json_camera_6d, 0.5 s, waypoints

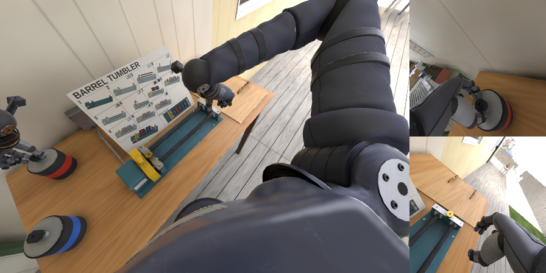R 43 -109 526, 0 53 85, 67 -63 39, 42, tips 15 18 124, 23 75 125, 6 75 125, -10 40 66, -22 39 60. L -601 73 478, 0 52 85, 98 -16 10, 34, tips 15 -22 124, 24 -70 125, 6 -72 125, -10 -40 66, -22 -39 60. Base. Camera 1407, 0 -52 -85
{"right": {"position": [0.043, -0.109, 0.526], "rotation": [-0.741, -0.570, 0.355, 0.672, -0.629, 0.391], "gripper": 0.042, "thumb": [0.015, 0.018, 0.124], "index": [0.023, 0.075, 0.125], "middle": [0.006, 0.075, 0.125], "ring": [-0.010, 0.040, 0.066], "little": [-0.022, 0.039, 0.060]}, "left": {"position": [-0.601, 0.073, 0.478], "rotation": [-0.185, -0.838, 0.513, 0.983, -0.156, 0.100], "gripper": 0.034, "thumb": [0.015, -0.022, 0.124], "index": [0.024, -0.070, 0.125], "middle": [0.006, -0.072, 0.125], "ring": [-0.010, -0.040, 0.066], "little": [-0.022, -0.039, 0.060]}, "base": [0.000, 0.000, 0.000]}

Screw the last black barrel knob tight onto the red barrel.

{"right": {"position": [0.043, -0.109, 0.525], "rotation": [-0.744, -0.569, 0.352, 0.669, -0.634, 0.389], "gripper": 0.042, "thumb": [0.015, 0.019, 0.124], "index": [0.023, 0.076, 0.126], "middle": [0.006, 0.075, 0.125], "ring": [-0.010, 0.040, 0.065], "little": [-0.021, 0.039, 0.059]}, "left": {"position": [-0.601, 0.072, 0.476], "rotation": [-0.183, -0.839, 0.512, 0.983, -0.156, 0.097], "gripper": 0.028, "thumb": [0.015, -0.021, 0.124], "index": [0.024, -0.062, 0.125], "middle": [0.006, -0.064, 0.125], "ring": [-0.010, -0.041, 0.066], "little": [-0.021, -0.039, 0.060]}, "base": [0.000, 0.000, 0.001]}
